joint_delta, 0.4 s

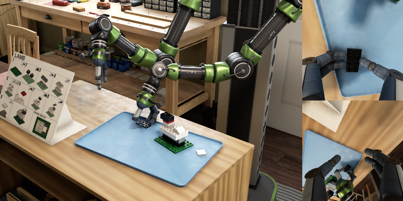R joints 41 20 112 38 -108 135, 481 -483 176, 0 0 -100, -92 -40 0, 58, tips 0 -38 145, 12 37 146, -12 37 146. L joints -58 30 65 -31 -63 -133, 461 -284 8, 6 -1 -100, 96 -29 6, 28, tips 0 23 130, 12 -22 131, -12 -22 131. Torso joints 619. Base. Camera 1760 396 827, -81 -40 -43, -45 90 -1

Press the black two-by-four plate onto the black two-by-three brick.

R500500499500500500501t500501499i500500500m500500500 L500500497499502501478t500493498i500506499m500505498 B500500500
